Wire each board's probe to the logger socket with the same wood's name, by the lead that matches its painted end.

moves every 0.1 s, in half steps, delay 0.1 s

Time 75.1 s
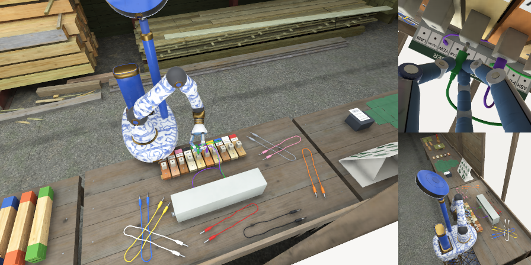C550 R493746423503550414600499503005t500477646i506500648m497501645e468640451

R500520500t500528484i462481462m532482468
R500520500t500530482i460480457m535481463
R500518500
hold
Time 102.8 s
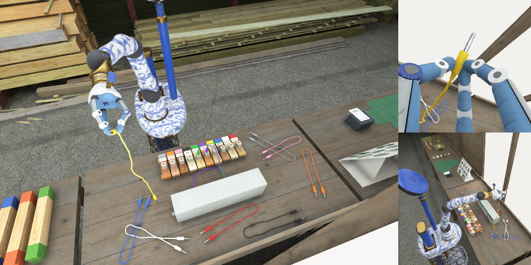C550 R434606347529529409405498469006t500477646i507501648m497501645e417617477

B469520500
B474517500
B480513500
B485509500
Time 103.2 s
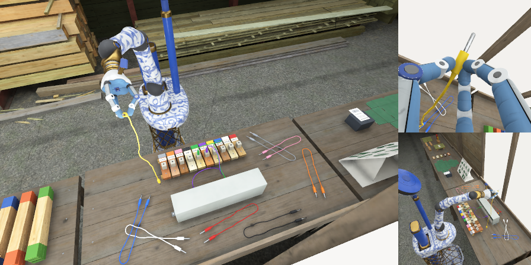C550 R439606363529529409405498469006t500477646i507501648m497501645e422616495

B491505500
hold
hold
hold
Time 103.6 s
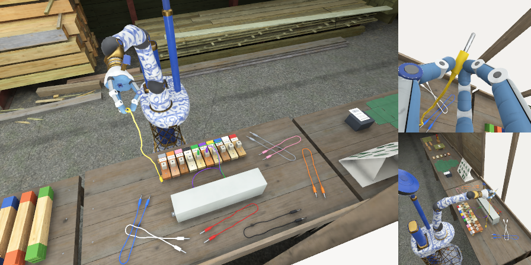C550 R439606365529529409405498469006t500477646i507501648m497501645e423616498

hold
hold
hold
hold
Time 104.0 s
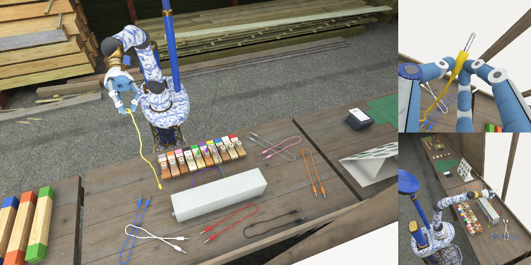C550 R439606365529529409405498469006t500477646i507501648m497501645e423616498

hold
R501500498
hold
R502500499
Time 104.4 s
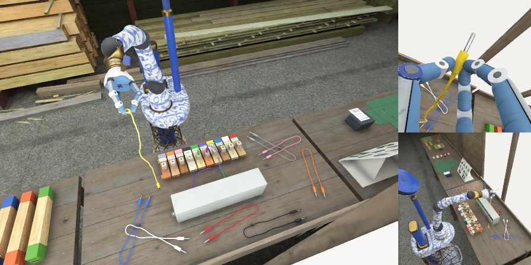C550 R439606365529529409405498469006t500477646i507501648m497501645e423617498

R502498499
hold
hold
hold
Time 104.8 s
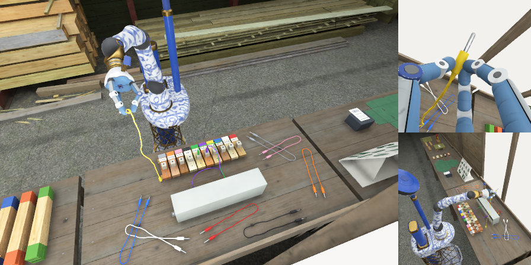C550 R440606364529530409405498469006t500477646i507501648m497501645e423617497

hold
hold
R502526501502500501500
R503554503506498502500
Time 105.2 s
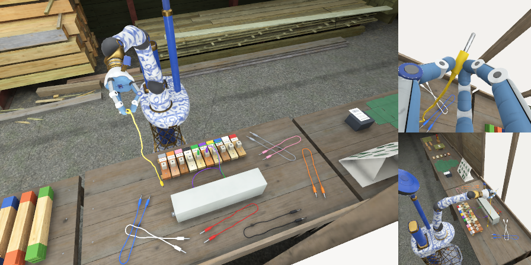C550 R440607364529530409405498469006t500477646i507501648m497501645e422617497

R507578504508498502500
R510596503510500503500
R513604504517500505500
R517602505525500508500t500514494i478490485m517491488
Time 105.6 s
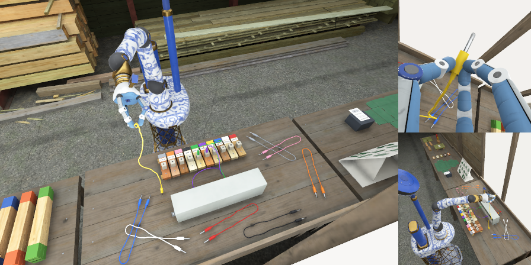C550 R441625365529536411405498468006t500477646i507501648m497501645e423616501

R525600506525500508500t500515493i476489483m519489486
R535598509525500508500t500517492i474488481m521488484
R539596510523500507500t500518491i473487479m522488482
R539598510521500506500
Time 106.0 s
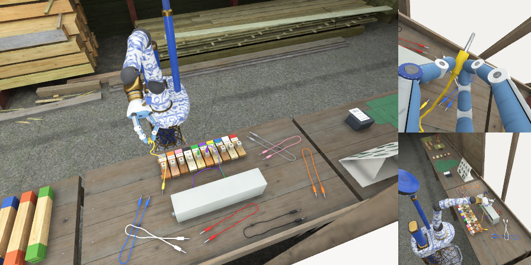C550 R448648367526553419405498468006t500478646i507501648m497501645e424616498

R538600512521500506500t500515493i476489482m519489485
R540598512521500506500t500513494i478490485m516491488
R545596511515498505500t500515494i476489483m518489486
R545592511508498502500t500513494i478490485m516491488
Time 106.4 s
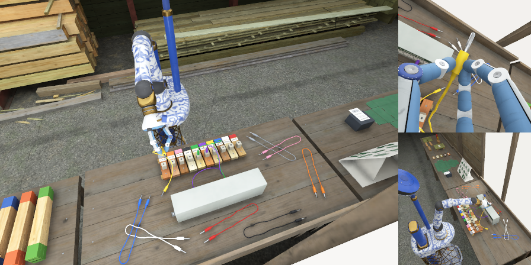C550 R456670369524565428405498468006t500478646i507501648m497502645e426617494

R538580512t500512495i479491486m515491489
R533566510
R525548508
R517534505
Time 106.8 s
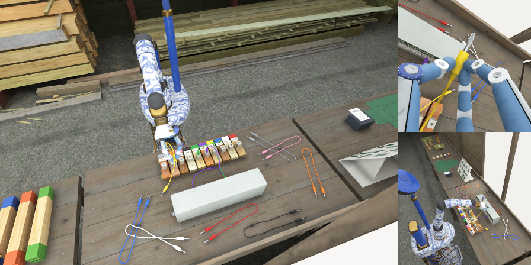C550 R465687372524567430406499467006t500477646i507501648m497501645e429619490

R508516502
hold
hold
hold
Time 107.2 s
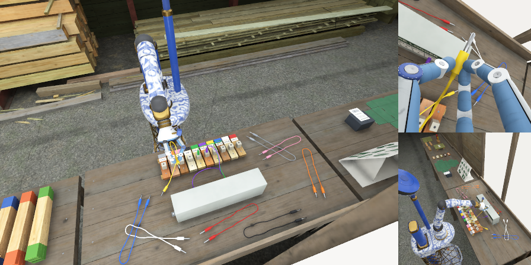C550 R466690372524567430406499467006t500477646i507501648m497501645e430619488

hold
hold
R519516506
R544534513
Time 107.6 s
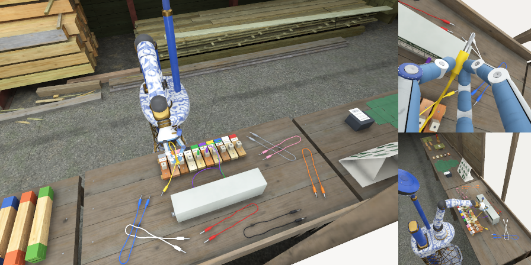C550 R466691372524567430406499467006t500477646i507501648m497501645e430619488

R566552522503500503500
R581564529505500504500
R589566531506500502500
R588568535506502502500
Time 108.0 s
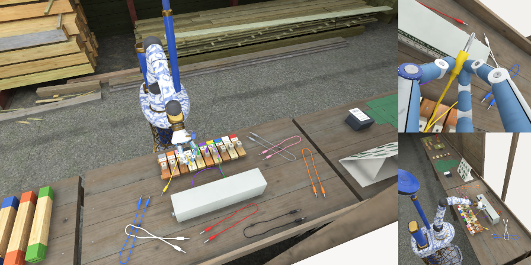C550 R482703377523569432406498467006t500477646i507501648m497501645e439621487

R585568536508502502500
R590566535510500503500
R590564535511500505500e567532493
R591560536513500506500e561534491
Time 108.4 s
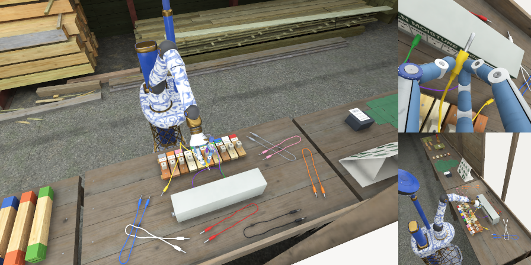C550 R501718385521574436405499468006t500477646i507501648m497501645e457626486

R595550537513500504500e560536495
R599546540514500502500e559538497
R593556539511500503500
R584568534510500503500
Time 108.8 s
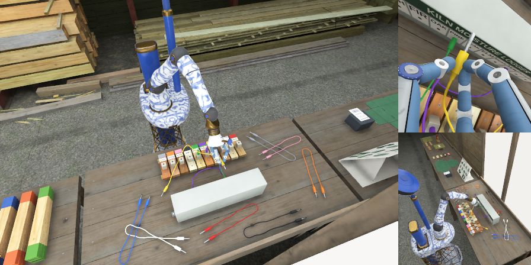C550 R522730394518581444405498468006t500477646i507501648m497501645e470635485

R577580528
R571584521504498501500t500514494i477489484m518490487
R557576511504498501500i478490485m517491488
R540564498502500499500t500515493i476489483m519489486
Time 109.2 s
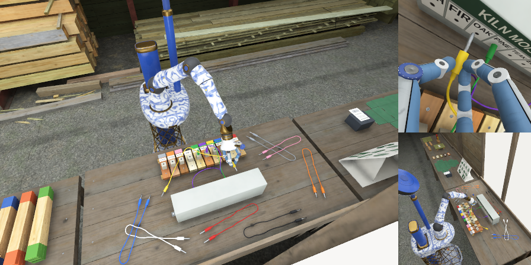C550 R540750400516584448405498467006t500477646i507501648m497501645e487651483

R524548489t500517492i474488480m521488484
R512534487t500518491i473487479m522488482
R505516491t500515493i475489482m519489485
Rt500512495i479491486m515491489
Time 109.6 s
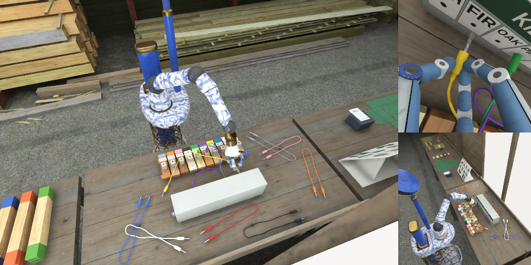C550 R543758398516584448405498468006t500478646i507501648m498502645e490658481

hold
hold
hold
hold
R507498496506504502500
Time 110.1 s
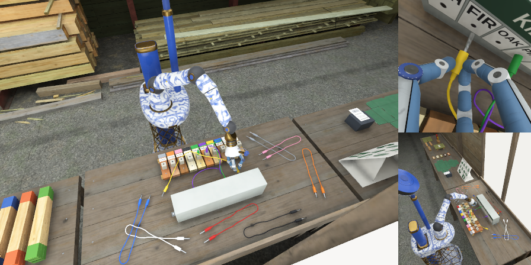C550 R544758397516584448405499468006t500477646i507501648m497501645e490659481

R514498494510506503500
R512498489506504502500
R503498489502502501500
R503498490
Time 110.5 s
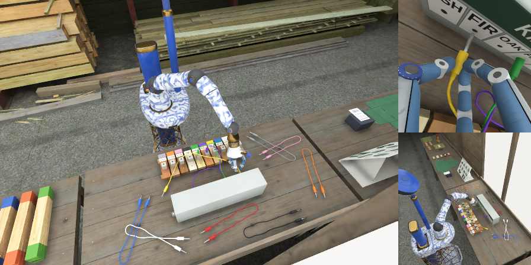C550 R546757396514586452405498470006t500477646i507501648m497501645e490662477

R503500490
hold
hold
hold
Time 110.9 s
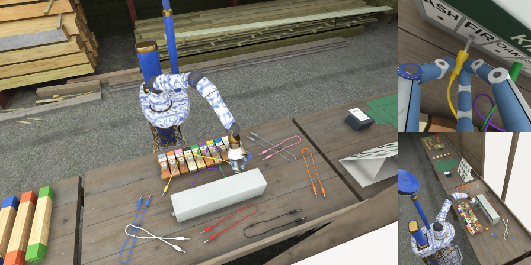C550 R546757394514587452404499471006t500477646i507501648m497501645e490662476

R502500492
R505500483t500519491i472487478m522487482
R504500478t500522489i469485474m526485478
R504498478t500524488i467484471m528484475
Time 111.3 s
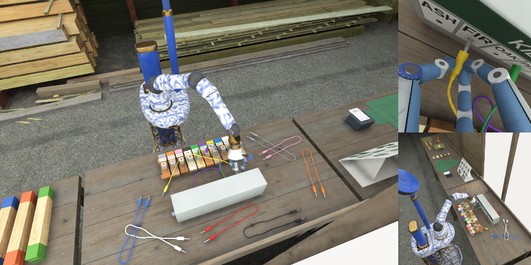C550 R547758393513587452404498471006t500478646i507501647m497501645e490664475

R504500478t500526485i464482466m531483470
R504500480t500529483i462481462m533481466
R505500476t500530482i461480459m535480463
R503502478
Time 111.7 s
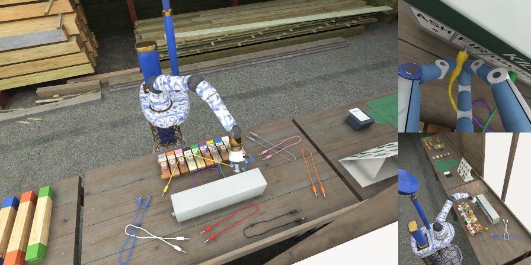C550 R547757390514587452405498470004t500479645i506501647m497502645e490666473

R501502484
hold
hold
R500500487
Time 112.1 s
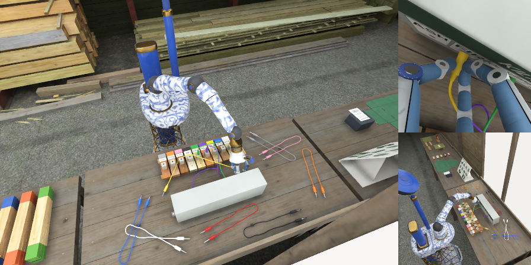C550 R548757388514587452405499470004t500479645i506501647m497501645e490668471

hold
R499500496
R499500504
R498500506
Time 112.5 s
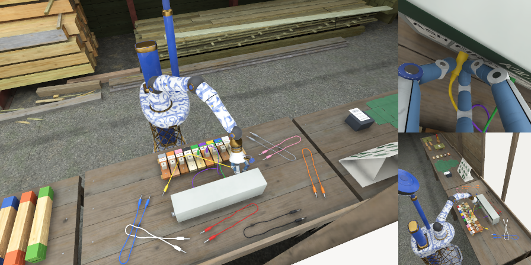C550 R548757388514587452405499470004t500479645i506501647m497501645e490667471

hold
hold
Rt500512494i473488478m521488482
Rt500482500i504505500m492504502
Rt500484499
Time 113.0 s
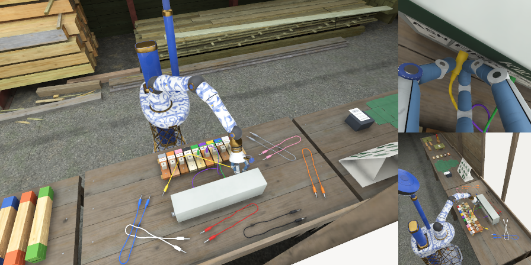C550 R548757389514586452404499471006t500477645i507501647m497501645e490667472

Rt500484498m493505502
Rt500489500i501503500
Rt500497501
Rt500501503
